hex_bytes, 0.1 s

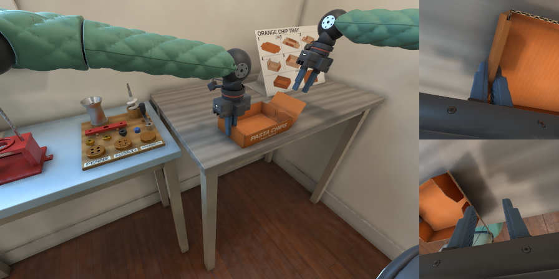R 341 271 685, -27 96 -11, 93 29 24, 38. L 68 355 524, 0 100 0, 86 0 52, 6. Base. Camera 382, 0 60 80, 100 0 0

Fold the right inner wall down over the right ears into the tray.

80682C86C8287D8721A6D800800800800800800FFF800800800
